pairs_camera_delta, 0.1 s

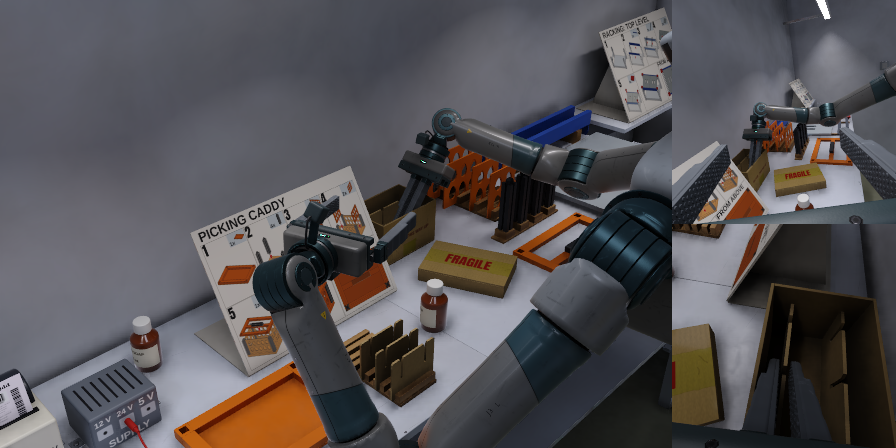R 158 -5 1842, -42 91 2, -69 -34 64, 12. L 57 -18 1237, 49 -38 79, 87 21 -44, 128. Base. Camera 985, -3 -87 -49

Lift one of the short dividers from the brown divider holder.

R: position x=+0 y=-33 z=-19 | L: rotation rx=+0.0 ry=+0.0 rz=+0.1 | base forward=+0 left=+0 turn_left=+0.0
